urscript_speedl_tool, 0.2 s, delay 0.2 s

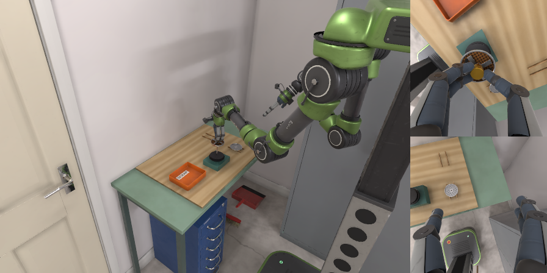R 391 660 1341, -29 85 44, 75 -8 66, 126, tips 0 -75 146, 12 74 147, -12 74 147. L 80 764 1207, 0 100 0, -27 0 96, 16, tips 0 16 145, 12 -16 147, -12 -16 146. Base. Camera 1795, 1 53 85, 100 -2 0

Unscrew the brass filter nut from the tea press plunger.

speedl(in_tool([0.000, 0.000, 0.000, 0.00, 0.00, 0.00]), a=5) # right
rq_move(0) # right
set_thumb([0.000, 0.000, 0.000]) # right
set_index([0.000, 0.000, 0.000]) # right
set_middle([0.000, 0.000, 0.000]) # right
speedl(in_tool([-0.007, -0.002, -0.002, 0.00, -0.02, 2.06]), a=5) # left
rq_move(210) # left
set_thumb([0.000, 0.016, 0.002]) # left
set_index([0.000, -0.015, 0.001]) # left
set_middle([0.000, -0.014, 0.001]) # left
set_base([0.000, 0.000, 0.00])
